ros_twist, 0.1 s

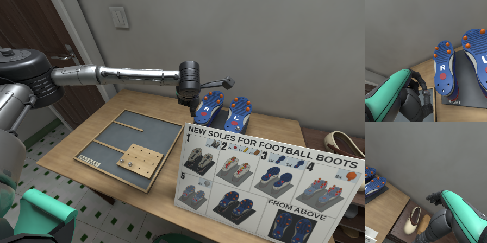R 480 -335 551, 0 0 -100, 100 0 0, 96, tips 15 -12 123, 21 106 124, 4 106 125, -13 107 122, -28 104 102. L 523 147 193, 0 -1 -100, -93 -36 1, 4, tips 18 -33 106, 19 -59 108, 7 -45 63, -10 -43 56, -22 -42 51. Base. Head 20 39. Camera 128 29 554, 66 27 -71, 34 -94 -4

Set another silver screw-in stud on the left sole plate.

right_twist: {linear: {x: 0.000, y: 0.000, z: 0.000}, angular: {x: 0.00, y: 0.00, z: 0.00}}
right_gripper: {position: 0.096}
right_thumb: {thumb_x: 0.000, thumb_y: 0.000, thumb_z: 0.000}
right_index: {index_x: 0.000, index_y: 0.000, index_z: 0.000}
right_middle: {middle_x: 0.000, middle_y: 0.000, middle_z: 0.000}
right_ring: {ring_x: 0.000, ring_y: 0.000, ring_z: 0.000}
right_little: {little_x: 0.000, little_y: 0.000, little_z: 0.000}
left_twist: {linear: {x: 0.037, y: -0.186, z: -0.018}, angular: {x: 0.00, y: -0.03, z: 0.64}}
left_gripper: {position: 0.000}
left_thumb: {thumb_x: 0.000, thumb_y: 0.000, thumb_z: 0.000}
left_index: {index_x: 0.000, index_y: 0.000, index_z: 0.000}
left_middle: {middle_x: 0.000, middle_y: 0.000, middle_z: 0.000}
left_ring: {ring_x: 0.000, ring_y: 0.000, ring_z: 0.000}
left_little: {little_x: 0.000, little_y: 0.000, little_z: 0.000}
cmd_vel: {linear: {x: 0.000, y: 0.000}, angular: {z: 0.00}}
head: {pan: 0.00, tilt: 0.00}
